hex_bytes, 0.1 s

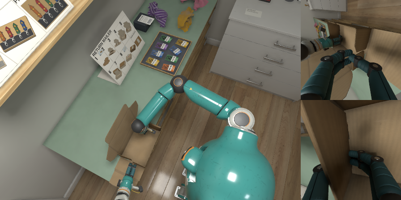R -87 1169 383, 11 95 31, -42 32 -85, 3, tips 0 -18 145, 12 2 140, -12 4 140. L -153 1073 127, 14 60 79, -28 79 -55, 0, tips 0 3 143, 12 -4 145, -12 -4 145. Base. Camera 2032, -5 90 44, 100 5 0

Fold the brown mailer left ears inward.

800800800800800800FFF8008008008008008008008008008178BF73D8D37BA7C9F4880081C7FF8007E77FE8007E87FC800800800
